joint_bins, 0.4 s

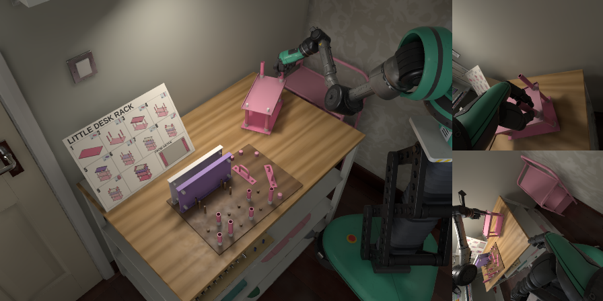R joints 8 55 -32 118 -81 56 -119, 306 -51 254, -49 86 -13, 64 26 -72, 96, tips 15 -12 123, 21 106 124, 4 106 125, -13 107 122, -28 104 102. L joints 24 24 -3 79 -19 -92 76, 504 488 166, 2 12 -99, -12 -99 -12, 5, tips 17 -39 123, 23 -58 125, 5 -60 125, -11 -43 56, -22 -42 51. Torso joints 380. Base. Camera -848 728 1152, 68 0 -74, 0 -100 -1

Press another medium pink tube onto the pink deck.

128 128 128 128 128 128 128 255 128 128 128 128 128 128 128 128 128 128 128 128 128 128 128 128 128 128 128 128 127 127 0 127 128 128 128 128 128 128 128 128 128 128 128 128 128 128 128 128 128 128
